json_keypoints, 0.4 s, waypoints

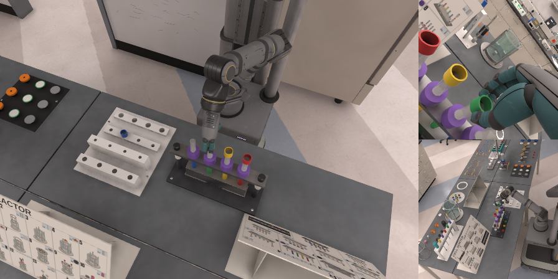R 446 69 259, 2 0 -100, 99 10 2, 22, tips 12 21 105, 20 55 105, 5 56 105. Base. Camera 830 205 990, -47 -17 -86, -38 93 2
{"arm": {"points": [443.7, 69.1, 379.4, 425.2, 66.4, 259.1, 466.8, 70.8, 259.8], "thumb": [12.2, 21.1, 104.9], "index": [19.8, 55.4, 105.5], "middle": [4.8, 55.5, 105.4]}, "base": [0.0, 0.0, 0.000]}

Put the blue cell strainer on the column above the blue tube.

{"arm": {"points": [442.9, 46.7, 409.4, 414.0, 43.1, 289.1, 474.5, 49.5, 289.8], "thumb": [12.2, 10.2, 104.9], "index": [19.8, 67.8, 105.5], "middle": [4.9, 67.8, 105.4]}, "base": [0.0, 1.1, 0.000]}
